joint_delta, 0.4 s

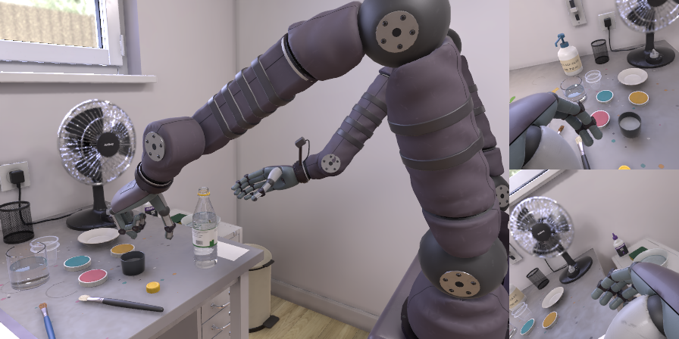R joints -48 24 -27 133 3 -35 67, 593 15 161, 38 82 -42, 89 -45 -6, 100, tips 15 -16 140, 21 100 141, 4 99 140, -12 100 136, -27 102 120. L joints 6 8 -2 113 -19 17 28, 597 334 156, 11 -34 -93, -94 -35 1, 60, tips 15 -4 139, 24 -79 140, 6 -79 140, -9 -32 70, -22 -32 63. Torso joints 378. Camera 27 782 452, 56 -80 -23, -82 -57 1

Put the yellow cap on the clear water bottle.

R663630603458282325614499t500500500i500500499m500500500r500500500l500500500 L324630328484199458691501t500500500i500500500m500500500r500500499l500500500
